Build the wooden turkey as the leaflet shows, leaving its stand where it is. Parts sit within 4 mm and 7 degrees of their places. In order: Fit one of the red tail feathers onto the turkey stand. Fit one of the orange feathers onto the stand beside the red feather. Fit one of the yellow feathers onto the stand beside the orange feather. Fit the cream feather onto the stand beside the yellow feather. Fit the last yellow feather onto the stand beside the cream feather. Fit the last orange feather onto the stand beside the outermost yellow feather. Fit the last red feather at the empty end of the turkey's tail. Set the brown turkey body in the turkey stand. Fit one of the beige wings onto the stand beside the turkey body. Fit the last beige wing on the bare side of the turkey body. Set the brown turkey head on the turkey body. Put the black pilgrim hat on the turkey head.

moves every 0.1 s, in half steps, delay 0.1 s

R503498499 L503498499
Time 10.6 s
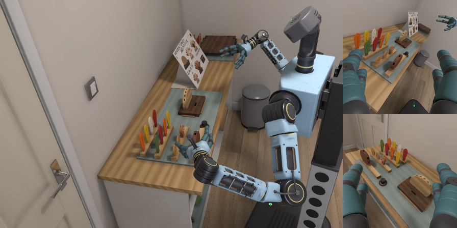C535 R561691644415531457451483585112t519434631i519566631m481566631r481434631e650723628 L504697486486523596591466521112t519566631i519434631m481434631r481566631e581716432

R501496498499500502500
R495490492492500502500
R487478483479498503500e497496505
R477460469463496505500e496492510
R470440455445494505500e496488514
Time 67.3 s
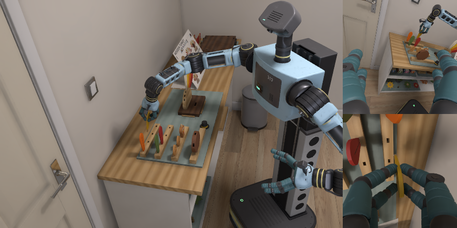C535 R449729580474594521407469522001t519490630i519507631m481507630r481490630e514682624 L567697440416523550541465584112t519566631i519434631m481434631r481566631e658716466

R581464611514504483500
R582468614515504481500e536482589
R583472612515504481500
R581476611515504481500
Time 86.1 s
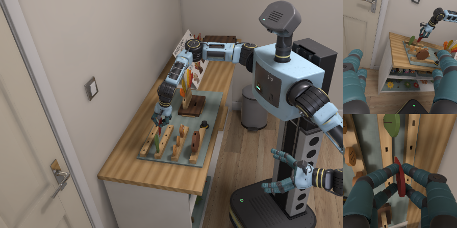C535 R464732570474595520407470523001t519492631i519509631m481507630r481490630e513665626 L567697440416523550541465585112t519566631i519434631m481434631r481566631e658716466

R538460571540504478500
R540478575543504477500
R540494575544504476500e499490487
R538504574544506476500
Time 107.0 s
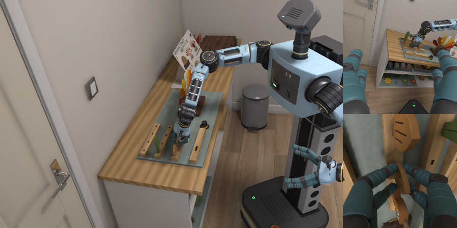C535 R484758561473594522408468522006t519490632i519512632m481514631r481488631e531675611 L586697444416523550541465585112t519566631i519434631m481434631r481566631e677716470

Rm500495500r500505500
Rt500506498i500491497m500495498r500505498
Rt500510496i500486494m500490495r500510495
Rt500513495i500481492m500484492r500515492
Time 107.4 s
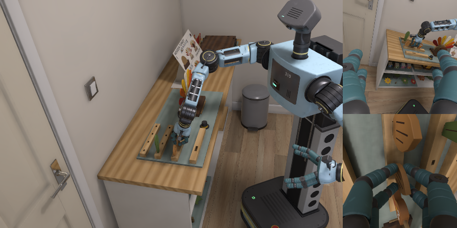C535 R484759561473594522408468522005t519491631i519512632m481512632r481490632e531675611 L586697444416523550541465585112t519566631i519434631m481434631r481566631e677716470

hold
Rr500514493
Rt500511495
R501492503
R501482503
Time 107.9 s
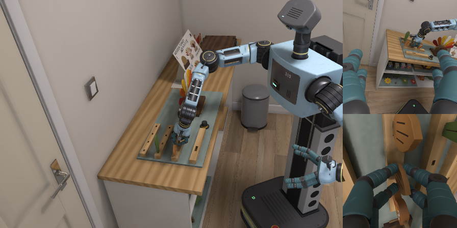C535 R485759561473594522408468522003t519492631i519511632m481511631r481491631e531675611 L586697444416523550541465585112t519566631i519434631m481434631r481566631e677716470

R501464503
R501448503e497470508
R500430512497500501500e499458523
R501414529492500502500e502448553
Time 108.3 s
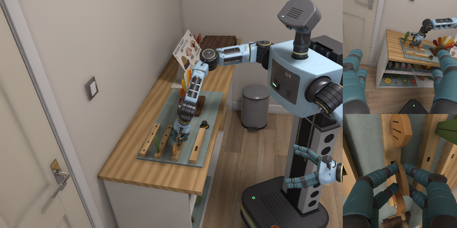C535 R484753561473594522408468522003t519492631i519511632m481511631r481491631e531673612 L586697444416523550541465584112t519566631i519434631m481434631r481566631e677716470

R504408557485500502500
R511408587480500502500
R518418613475498503500
R524428629472498503500
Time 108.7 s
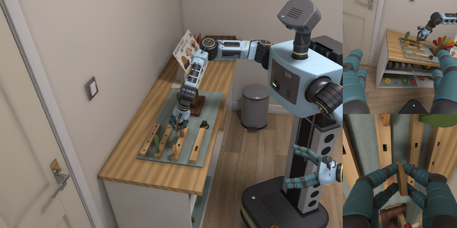C535 R485739570471595514408469524003t519492631i519511632m481511631r481491631e532665625 L586697444416523550541465584112t519566631i519434631m481434631r481566631e677716470

R536440637467498503500
R548448637465498504500
R561456636462498504500
R570462632462498504500
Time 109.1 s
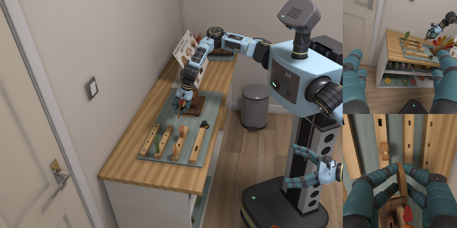C535 R490729591469595495408471528003t519492631i519511632m481511631r481491631e544663654 L586697444416523550541465584112t519566631i519434631m481434631r481566631e677716470

R575468631461498506500
R579476629459498505500e697570604
R580484631458498506500e705578573
R579492633456496505500e703582542
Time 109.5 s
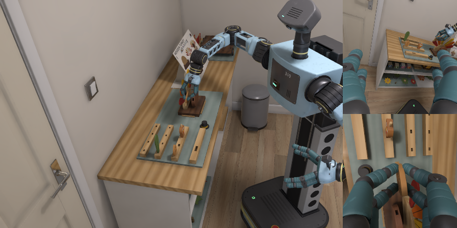C535 R502724611466590474409475533003t519492631i519511632m481511631r481491631e571671677 L586697444416523550541466584112t519566631i519434631m481434631r481566631e677716469

R573498634456496505500e691580513
R566506639458498506500e667574490
R557514641458498506500e634566476
R549524643459498505500e598556472
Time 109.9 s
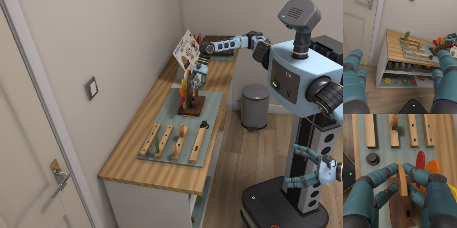C535 R513723633464580453409481537003t519492631i519511632m481511631r481491631e602684682 L586696444416523550541466584112t519566631i519434631m481434631r481566631e677716469

R540530646461498506500e561546475
R532538646461498506500e526540481
R525544646463498505500e496532491
R519552645466498505500e469526497
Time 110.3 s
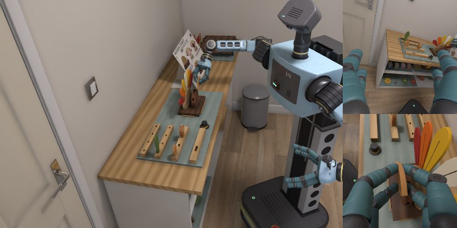C535 R519728655462566435409487539003t519492631i519511632m481511631r481491631e615693678 L587696444416523550541466585112t519566631i519434631m481434631r481566631e677716469

R513562636471498505500
R506572620476498504500
R500574590482498503500
R495568549487500501500
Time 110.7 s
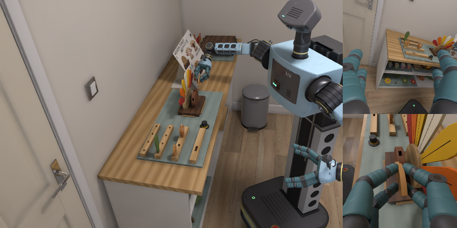C535 R521737676462553424409491540003t519492631i519511632m481511631r481491631e608697678 L586696444416523550541466585112t519566631i519434631m481434631r481566631e677716469

R494550520
R497530505
hold
hold
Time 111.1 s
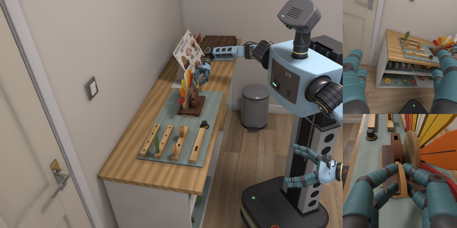C535 R520745680462549422409493540003t519492631i519511632m481511631r481491631e600699678 L586696444416523550541466585112t519566631i519434631m481434631r481566631e677716469

R500500500500500500500
hold
hold
R501500498
R498502496
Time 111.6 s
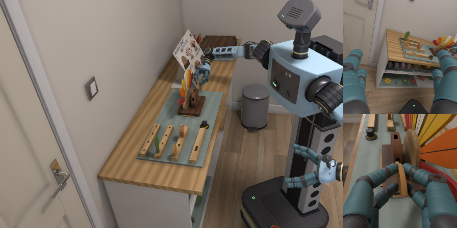C535 R520745680462549422409493540003t519492631i519511632m481511631r481491631e599699678 L586696444416523550541466585112t519566631i519434631m481434631r481566631e677716469

R494502494501500503500
R492504490
R493504488
R494504487
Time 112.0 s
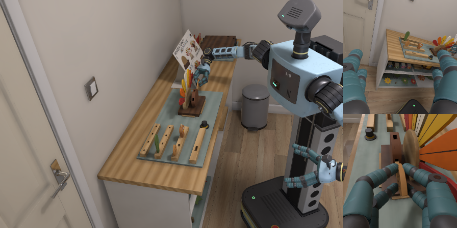C535 R519746679461549422409492540003t519492631i519511632m481511631r481491631e599699678 L586696444416523550541466585112t519566631i519434631m481434631r481566631e677716469

R497504486
R497504486
R497506486
R497506486
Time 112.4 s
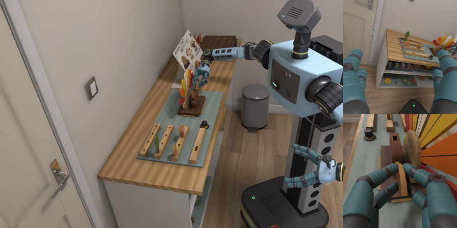C535 R518747677461549422409492540003t519492631i519511632m481511631r481491631e600700677 L586696444416523550541466585112t519566631i519434631m481434631r481566631e677716469

R497506486
R497504486
R497504486
R497504486
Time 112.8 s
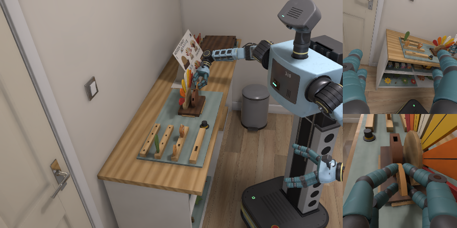C535 R517748675461549422409492540003t519492631i519511632m481511631r481491631e600700677 L586696444416523550541466585112t519566631i519434631m481434631r481566631e677716469

R497504486
hold
hold
hold
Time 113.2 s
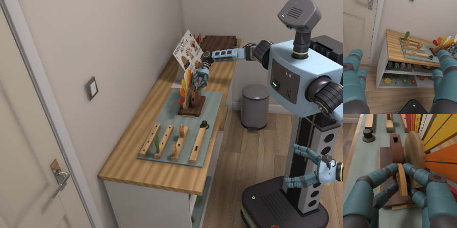C535 R517748673461549422409492540003t519492631i519511632m481511631r481491631e601701677 L586696444416523550541466585112t519566631i519434631m481434631r481566631e677716469

hold
R501500498499502502500t500506497i500490495m500492496r500508496
R502500501501504503500t500501499i500498499m500499499r500501499
R502500501502508504500t500498500i500502500m500502500r500498500
R502500501501510506500t500496500i500504500m500504500r500496500
R503498502501512506500t500491500i500508500m500508500r500492500
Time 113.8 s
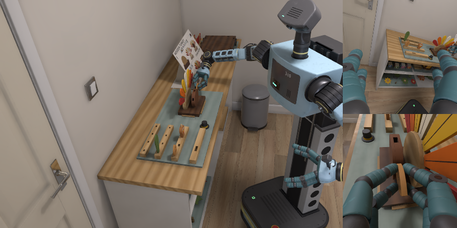C535 R517749673459549423410490542005t519490631i519512632m481512630r481490631e602701677 L586696444416523550541466585112t519566631i519434631m481434631r481566631e677716469

R506496506501512506500t500487499i500511499m500513500r500487500
R506492516501510506500t500490500i500508500m500508501r500490501
R509486527501508506500t500495500m500504500r500494500
R516472539503504502500i500501500
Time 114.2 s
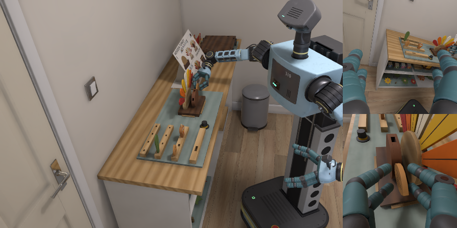C535 R518748674453548426413487547026t519479631i519521631m481522631r481480631e606702676 L586696444416523550541466585112t519566631i519434631m481434631r481566631e677716469

R523458543507502500500
R529436521510502499500
R532422487513500499500
R528416442517500496500
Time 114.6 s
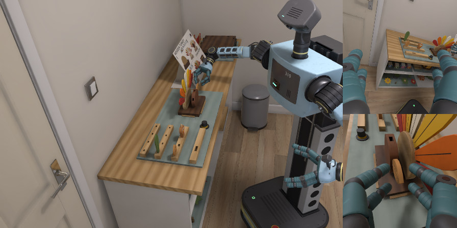C535 R520742680451550429414485549028t519478631i519522631m481522631r481478631e609700677 L586696444416523550541466585112t519566631i519434631m481434631r481566631e677716469

R521418407519500496500
R511428379522500495500e569472489
R500440365525500494500e549472493
R489458358526500493500e525470502
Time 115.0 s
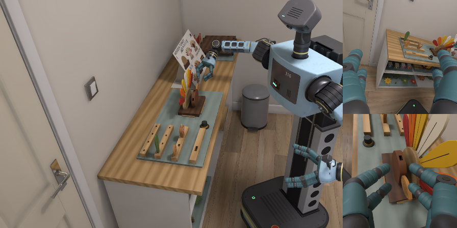C535 R524730669452559435414482548028t519478631i519522631m481522631r481478631e621695676 L587696444416523550541466585112t519566631i519434631m481434631r481566631e677716469

R478474356528500494500e497464512
R466492355528500494500e468458525
R458506354529500495500e434452534
R450520359530500493500e400452538
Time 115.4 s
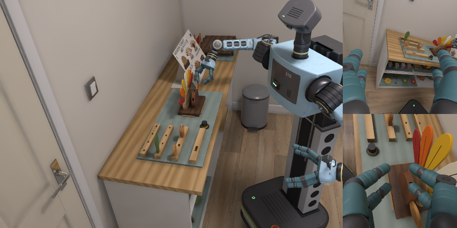C535 R521725647454571446413478545028t519478631i519522631m481522631r481478631e622689677 L587696444416523550541466585112t519566631i519434631m481434631r481566631e677716469

R444528360532500494500
R441532363532500494500
R439534364532500494500
R437534365532500494500
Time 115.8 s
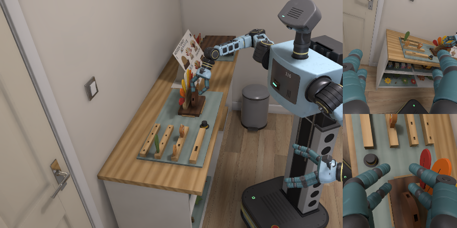C535 R513729625458581460412474541028t519478631i519522631m481522631r481478631e603680683 L586696444416523550541466585112t519566631i519434631m481434631r481566631e677716469

R437534365533500493500
R437532365533502493500
R438528363534502495500e301454385
R441522363532502494500e322458363
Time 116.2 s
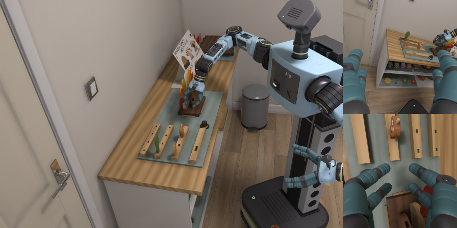C535 R503735604462589476411472536028t519478631i519522631m481522631r481478631e570673677 L586697444416523550541466585112t519566631i519434631m481434631r481566631e677716469

R442518361531500496500e345460342
R444514360531500496500
R447512360529500495500
R450512359527502496500
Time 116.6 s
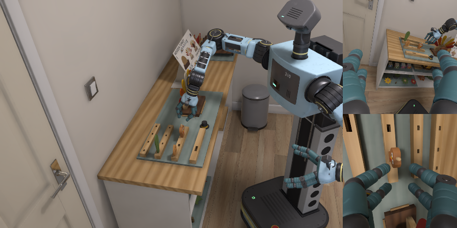C535 R493739582465593492410469531028t519478631i519522631m481522631r481478631e543666653 L586697444416523550541466585112t519566631i519434631m481434631r481566631e677716469

R450514359525502497500
R453520361523500498500
R458526369520500498500
R468528390514500500500
